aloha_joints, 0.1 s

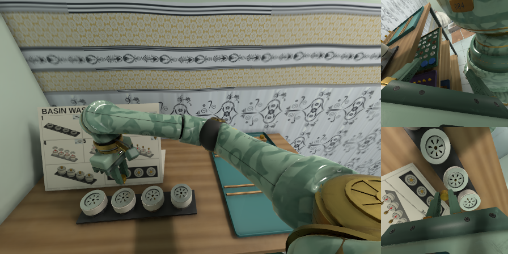R joints 85 24 -67 87 122 -132 -105, 553 -125 109, -1 0 -100, -51 86 0, 19. L joints 6 20 -21 118 -137 112 -156, 272 37 -18, -35 -82 -45, -53 57 -63, 110. Torso joints 250. Base. Head -43 33. Camera 170 -61 504, 61 -57 -54, -68 -73 0
[0.103, 0.346, -0.375, 2.068, -2.396, 1.953, -2.716, 1.00, 1.484, 0.426, -1.174, 1.514, 2.135, -2.305, -1.829, 0.17, 0.250, 0.000, 0.000, 0.000, -0.749, 0.575]

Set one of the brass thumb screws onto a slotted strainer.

[0.103, 0.346, -0.374, 2.067, -2.395, 1.953, -2.717, 1.00, 1.451, 0.259, -1.098, 1.380, 2.080, -2.386, -2.271, 0.10, 0.250, 0.000, 0.000, 0.000, -0.749, 0.576]
